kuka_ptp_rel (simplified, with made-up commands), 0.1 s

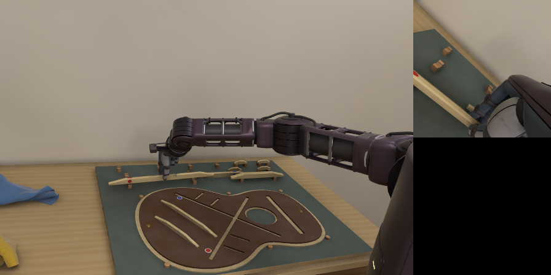R joints 78 35 -88 55 45 -68 76, 669 -324 50, 3 -4 -100, 70 -71 5, 5, tips 13 27 105, 20 44 106, 5 45 105, -8 35 51, -18 34 46. Torso joints 709. Base. Camera 206 566 558, 34 -87 -35, -91 -40 13

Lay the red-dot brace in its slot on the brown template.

PTP_REL {A1 0.40, A2 3.36, A3 0.16, A4 6.79, A5 -0.13, A6 -1.23, A7 0.11}
GRIP(0.0)
